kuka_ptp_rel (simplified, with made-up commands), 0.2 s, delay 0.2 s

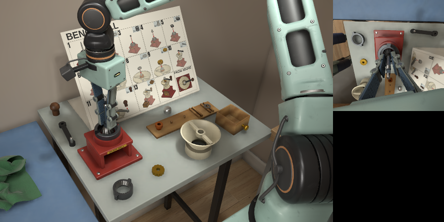R joints -150 -46 -112 103 -47 66 -53, 491 140 134, 0 -1 -100, 95 30 -1, 17. Torso joints 424. Base. Camera -117 405 679, 63 -47 -62, -57 -82 5

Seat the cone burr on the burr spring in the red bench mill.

PTP_REL {A1 0.12, A2 -0.01, A3 -0.02, A4 0.09, A5 -0.11, A6 -0.14, A7 -0.03}
GRIP(57.4)
